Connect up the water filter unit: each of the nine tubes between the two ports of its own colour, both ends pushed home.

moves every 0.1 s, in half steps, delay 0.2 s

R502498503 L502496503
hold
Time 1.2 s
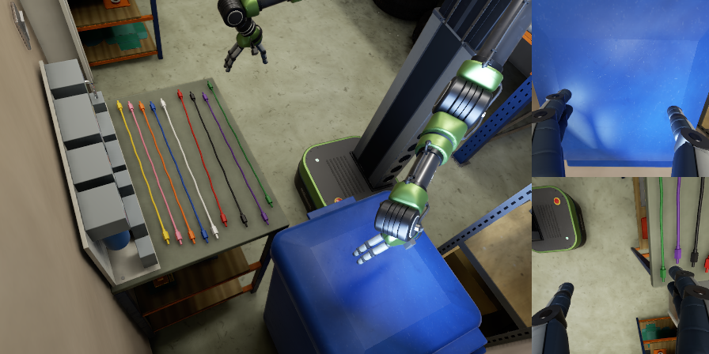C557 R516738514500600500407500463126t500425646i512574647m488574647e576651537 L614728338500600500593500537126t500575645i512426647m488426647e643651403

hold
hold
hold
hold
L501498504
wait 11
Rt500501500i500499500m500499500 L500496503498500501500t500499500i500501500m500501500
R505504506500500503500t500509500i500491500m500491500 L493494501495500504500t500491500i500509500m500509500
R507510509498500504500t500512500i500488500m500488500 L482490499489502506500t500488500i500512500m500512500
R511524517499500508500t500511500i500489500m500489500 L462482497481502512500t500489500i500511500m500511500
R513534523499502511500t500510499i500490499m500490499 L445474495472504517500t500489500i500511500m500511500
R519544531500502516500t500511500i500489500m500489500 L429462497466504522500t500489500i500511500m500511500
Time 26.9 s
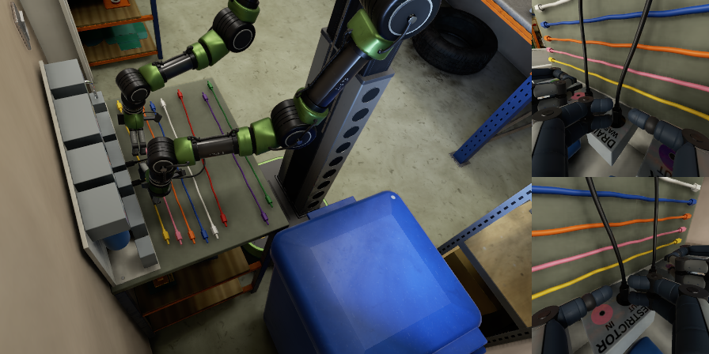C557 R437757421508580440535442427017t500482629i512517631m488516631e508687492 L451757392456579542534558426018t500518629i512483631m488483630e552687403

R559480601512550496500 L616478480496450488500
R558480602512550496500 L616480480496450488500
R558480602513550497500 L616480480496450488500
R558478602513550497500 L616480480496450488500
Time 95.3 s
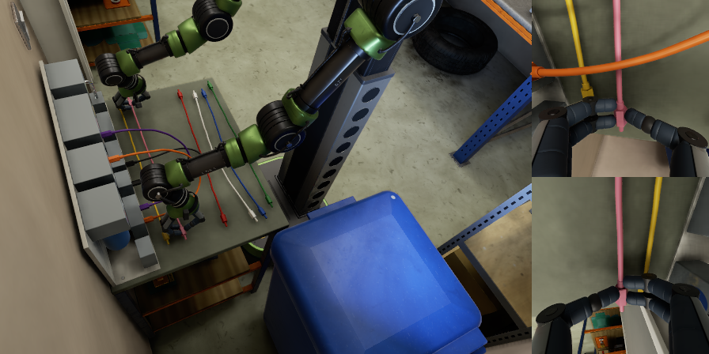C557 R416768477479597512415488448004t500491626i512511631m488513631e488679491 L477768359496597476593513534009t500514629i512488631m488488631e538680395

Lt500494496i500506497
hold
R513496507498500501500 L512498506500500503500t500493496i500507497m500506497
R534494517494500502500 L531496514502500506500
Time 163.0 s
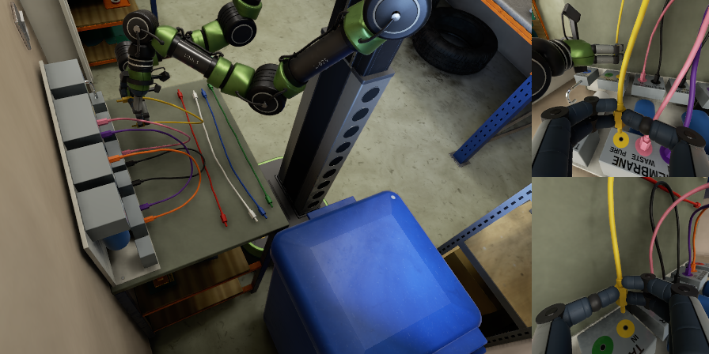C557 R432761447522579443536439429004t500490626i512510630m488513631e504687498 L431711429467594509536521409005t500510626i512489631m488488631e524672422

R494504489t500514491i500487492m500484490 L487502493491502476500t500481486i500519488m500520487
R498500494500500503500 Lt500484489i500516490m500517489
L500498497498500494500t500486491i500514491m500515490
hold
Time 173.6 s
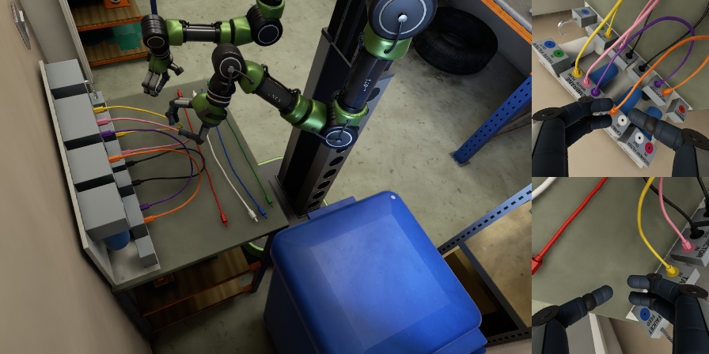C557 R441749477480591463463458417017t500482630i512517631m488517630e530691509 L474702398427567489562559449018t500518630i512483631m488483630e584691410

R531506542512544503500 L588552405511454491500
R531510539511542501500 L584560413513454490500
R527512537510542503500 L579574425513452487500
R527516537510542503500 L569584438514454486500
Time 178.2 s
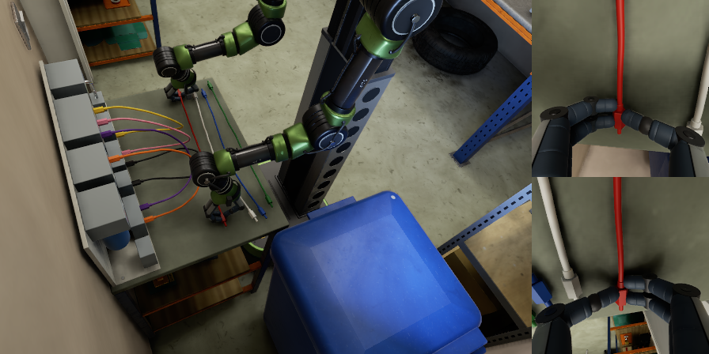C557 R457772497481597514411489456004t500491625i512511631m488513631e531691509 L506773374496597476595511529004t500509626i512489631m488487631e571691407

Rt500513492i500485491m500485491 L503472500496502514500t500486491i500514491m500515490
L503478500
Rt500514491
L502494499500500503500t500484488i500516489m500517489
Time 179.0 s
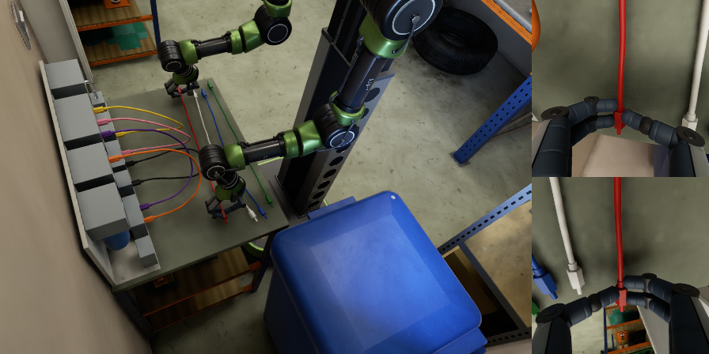C557 R457768497476596513412484456004t500490626i512511631m488513631e534691510 L506768374487595473594521528004t500510626i512489631m488487631e577691409

R504478502491494505500 L505478503505500509500
R506456501482488506500 L511458507508500517500
R507434499473480508500 L515434509513502526500
R510418497470472511500 L520418515512510531500
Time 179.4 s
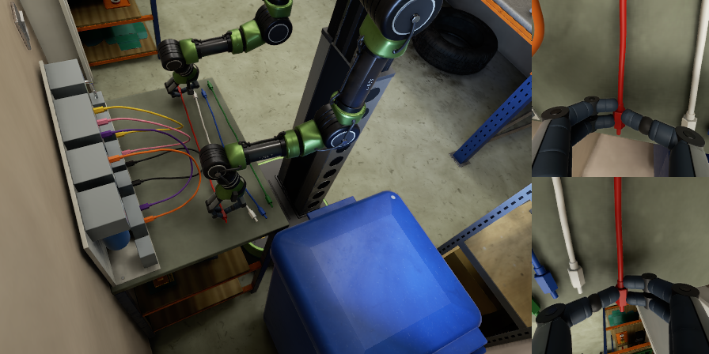C557 R457767497475596510413482455004t500491626i512511631m488513631e537691511 L506767375484595474593523528004t500509626i512489631m488487631e580691410

R513410494473462514500 L523410523508520529500
R516412488480458516500t500517487i500482488m500482488 L525412531501530524500t500482486i500517488m500519487
R516416482488454517500t500515490i500485490m500484490 L524416537495538519500t500480484i500519487m500521486
R520422474492452516500t500517488i500483489m500482489 L523424535491544515500t500482486i500517489m500519487
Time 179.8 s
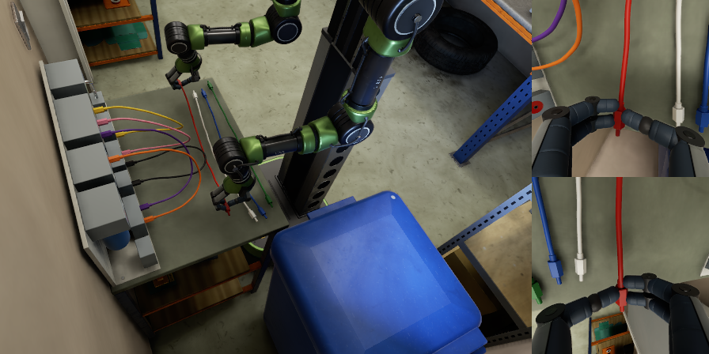C557 R458754496469595491422469445004t500491626i512511631m488513631e547689513 L509754377468593481590536524004t500510626i512490630m488487631e592690415

R524424463495450517500t500519486i500481487m500480487 L522432531490548513500t500480484i500519487m500521486
R534428446497450515500t500520484i500480486m500479486 L522444518492550509500t500482487i500516489m500519488
R542432421495452517500 L522458503495552507500t500485490i500514491m500516490
R552436401495454517500 L522472485498550504500t500486491i500513492
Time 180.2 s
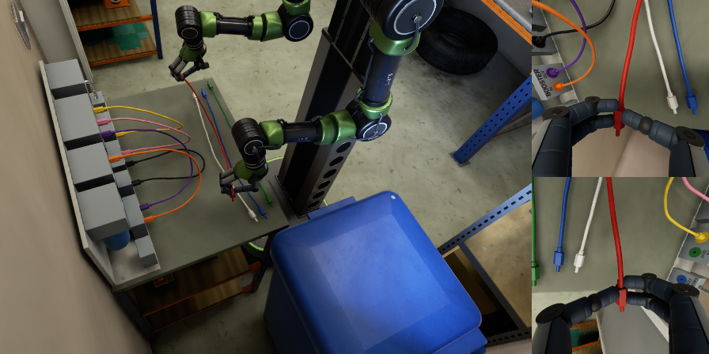C557 R461742491465591477442460429004t500490626i512511631m488513631e554688516 L512742383457589487590544501004t500510626i512490630m488487631e603688418

R558442386492454516500 L520484474501550502500
R560444379492456516500 L517488466503548500500
R560446376491456515500 L517492464504548499500
R559448372488458514500 L514494463506546501500
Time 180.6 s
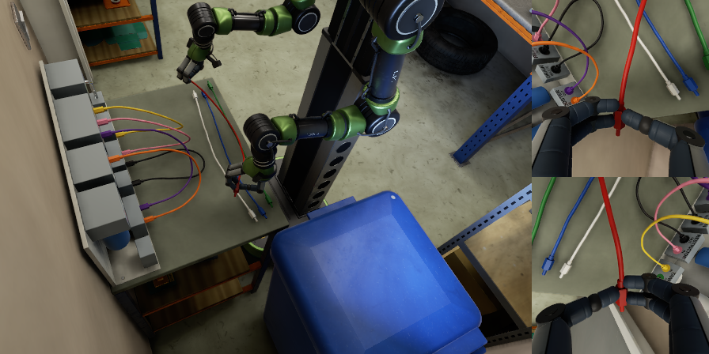C557 R469732475464587466466454418004t500491626i512511631m488513631e555686526 L515738381452588499585546476004t500510626i512490630m488487631e604687422

R558448370487458513500 L513498462507546502500
R553452367486460511500 L507500461505544503500t500485490
R545452363486462508500 L501504459505542503500
R535458360485464504500 L491510459505538503500
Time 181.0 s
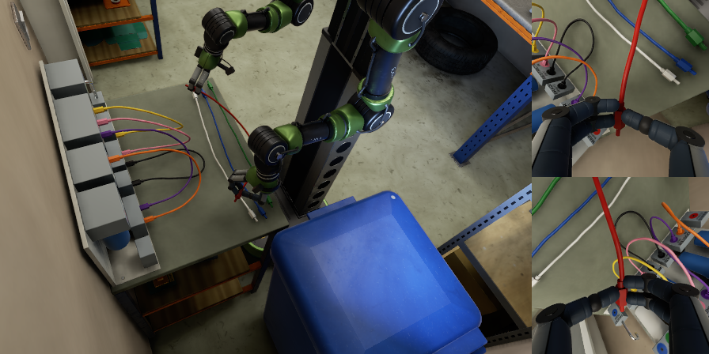C557 R479723455466582454490448415004t500491626i512511631m488513631e547687531 L517737376453587514576548456004t500510626i512490630m488487631e599688424

R527460357485466504500 L482516458507534502500
R519464356487468500500 L474522457506530501500
R512468353489470499500 L465528456506528501500
R506470353489472496500 L461530457506526501500
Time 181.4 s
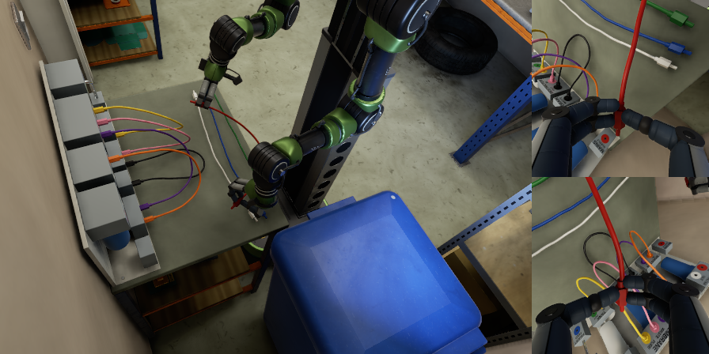C557 R484716432474577442508442419004t500491626i512511631m488513631e536690522 L516738369456586527565551443004t500510626i512490630m488487631e591690421

R502472354489474496500 L457532458508524501500
R501472352491474495500 L454534457508524501500
R499472353495474494500 L454534457508524501500
R498472352497476492500 L452534459507524502500t500484489i500514491
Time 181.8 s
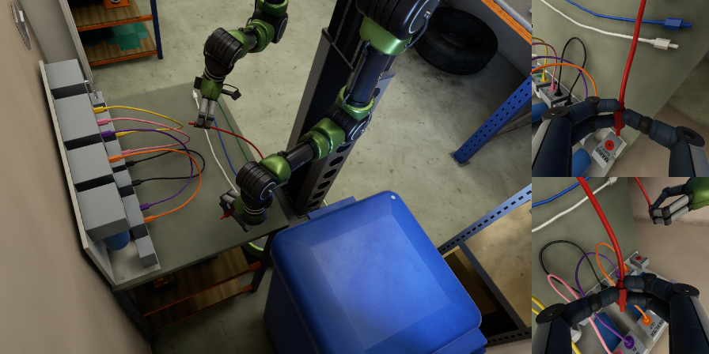C557 R486712408485574435519437424004t500491626i512511631m488513631e528691503 L509744363461584536555553436004t500510626i512490630m488487631e582691412

R498472352499476493500 L453534460507522502500t500482487i500516489m500518488
R492474354501476492500 L451534460506522501500t500485490i500514491m500516490
R484478357503474490500 L445536462506522501500t500484489
R468490365505474491500 L434536465504520502500t500482487i500516490m500518488
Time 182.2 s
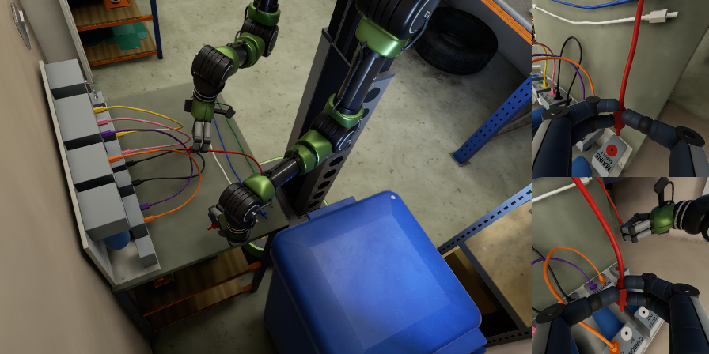C557 R485708384497574433526436428004t500491626i512511631m488513631e520686481 L502749356465582545546557432004t500510626i512490630m488487631e572691403

R449502374505476491500 L424540471502518506500t500480485i500518488m500520487
R430514392507478492500 L414538478501516507500t500479483i500519487m500521485
R417526410508480491500 L409538485497512510500
R413532431509482493500 L414532491495508509500
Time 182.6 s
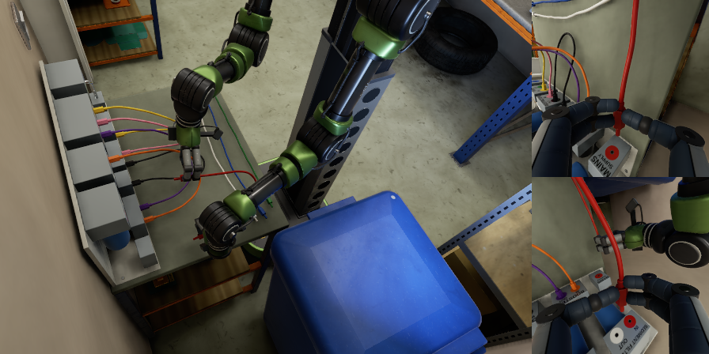C557 R481707362510576435533436430004t500491626i512511631m488513631e511676461 L491756350470580551538560429004t500510626i512490630m488487632e561688393

R420532451508486494500 L426528497495506509500
R441524470506490495500 L447518501
R464514487 L471510502
L488502501t500481485i500518488m500520486
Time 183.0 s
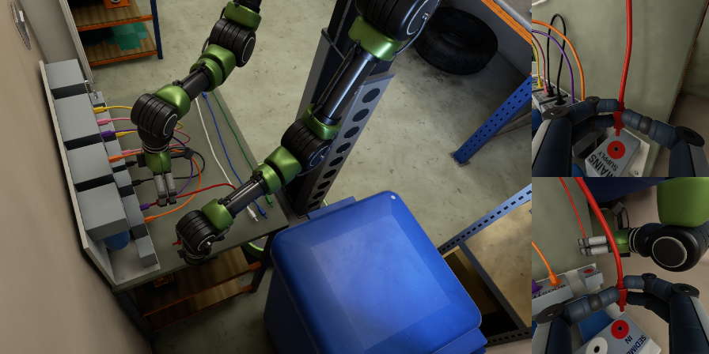C557 R468712350520578441537438431004t500491626i512511631m488513631e500662448 L478762348469580552531560426004t500510626i512490630m488487631e553684387

R497500502 Lt500483488i500515490m500518489
Lt500485490i500514491m500516490
hold
hold
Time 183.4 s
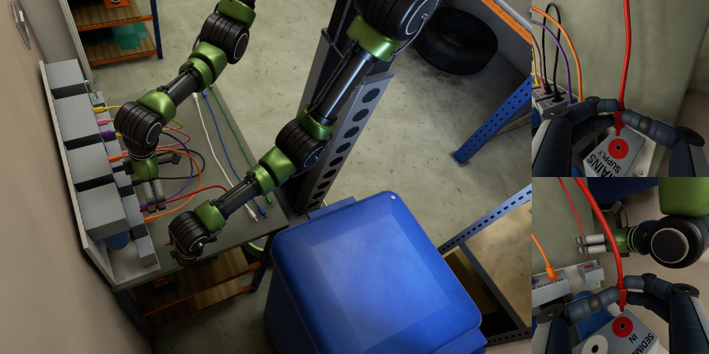C557 R465713349521579442538439431004t500491626i512511631m488513631e499660446 L475763348468580551530560426004t500510626i512490630m488487632e551684386

L500498503
hold
R499496506 L499498506
hold
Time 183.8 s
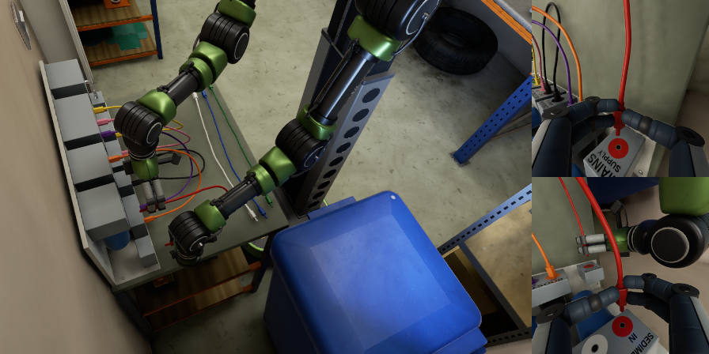C557 R464714349521579442538439431004t500491626i512511631m488513631e499660446 L475763348468580551530560426004t500510626i512490630m488487632e551684386

hold
R501498504
hold
hold
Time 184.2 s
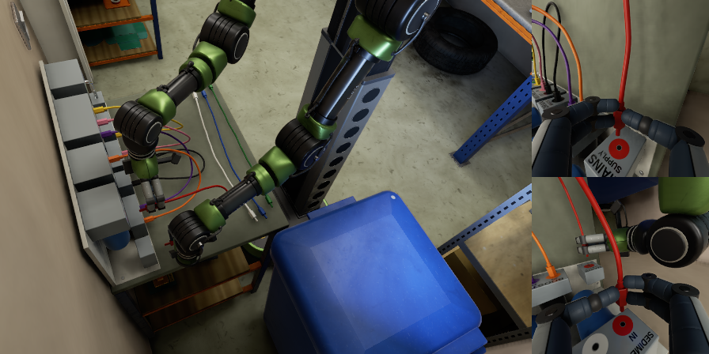C557 R464713349521579442538439431004t500491626i512511631m488513631e499660447 L475763348468580551530560426004t500510627i512490630m488487632e551684386

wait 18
R489498499498500501500 L489496496502500496500
R477496493497502502500 L479494489504500492500
R466496489498502504500 L468494482504500489500
R464498487498504504500 L467496480504500489500
R470500488498502504500 L469498486504500492500
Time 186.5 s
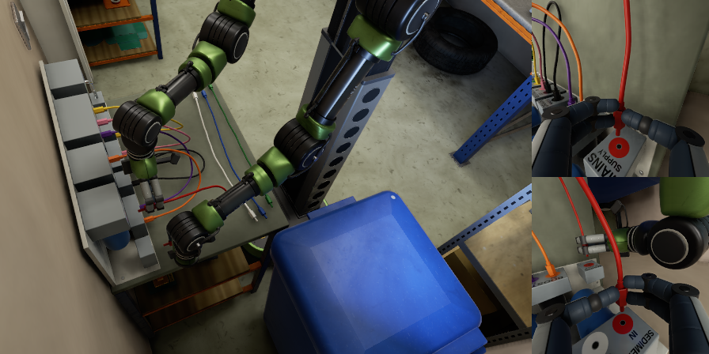C557 R462713348520578441538438431004t500491626i512511631m488513631e497658445 L473762347470580552531560427004t500510627i512490630m488487632e547681383

R479502489 L475500491
R484500492 L482500496
R486498496 L486498498
L490496497
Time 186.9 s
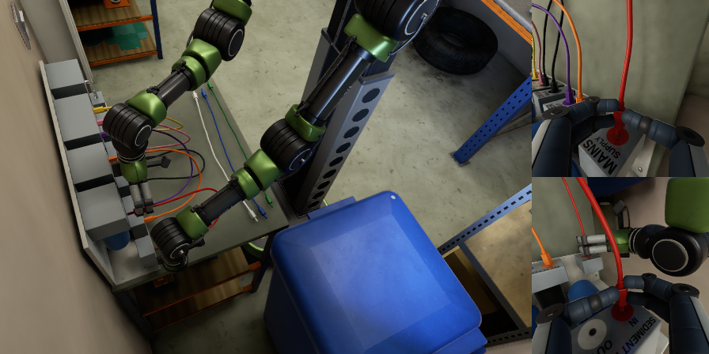C557 R457714345518578441538439431004t500491626i512511631m488513631e495654443 L468763344473580554534560428004t500510627i512490630m488487632e540676378

Lt500483487i500515490m500518488
Lt500481486i500517489m500519487
Lt500479483i500519487m500521485
hold
